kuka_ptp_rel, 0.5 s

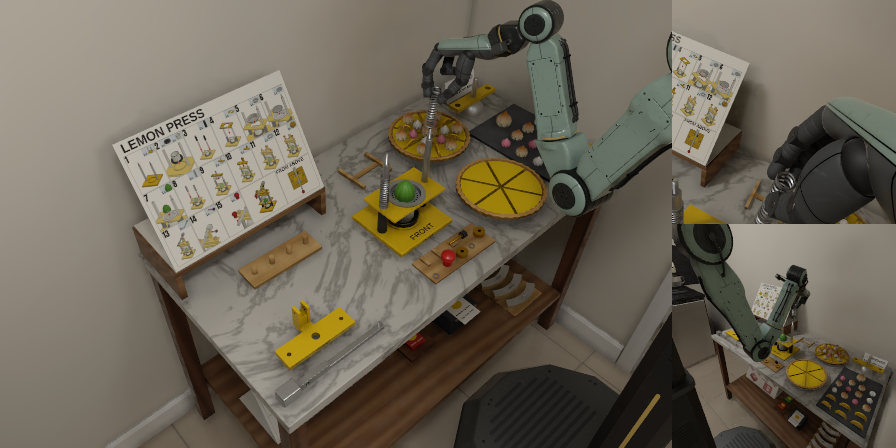R joints 10 14 137 26 -105 10, 561 48 355, 13 34 -93, 99 6 16, 13, tips 20 40 148, 31 70 149, 7 74 149, -14 52 67. Torso joints 715. Base. Camera -173 969 1116, 54 -46 -71, -66 -75 -1

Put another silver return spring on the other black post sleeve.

PTP_REL {A1 -2.01, A2 1.65, A3 -0.29, A4 -3.38, A5 -3.11, A6 -0.48}
GRIP(0.5)
